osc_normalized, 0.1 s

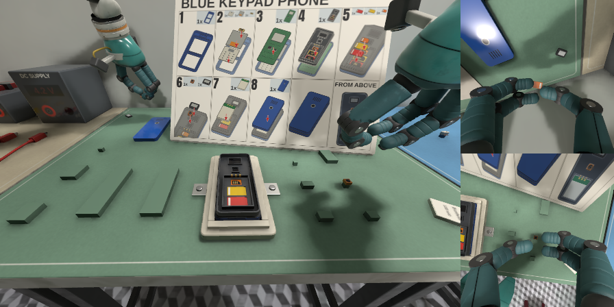R 422 -93 78, 31 12 -94, 49 -87 5, 12, tips 0 -15 129, 12 14 131, -12 14 131. L 583 397 60, 32 9 -94, 8 99 12, 4, tips 0 13 130, 12 -13 132, -12 -4 130. Base. Head 17 34. Camera 192 25 187, 79 24 -56, 29 -96 0

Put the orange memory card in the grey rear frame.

[0.000, 0.000, 0.000, 0.000, 0.000, 0.000, 0.81, 0.000, 0.000, 0.000, 0.000, 0.000, 0.000, 0.000, 0.000, 0.000, -0.078, -0.007, 0.006, 0.100, 0.023, -0.249, 1.00, 0.000, 0.000, 0.000, 0.000, 0.000, 0.000, 0.000, 0.000, 0.000, 0.000, 0.000, 0.000, 0.000, 0.000]
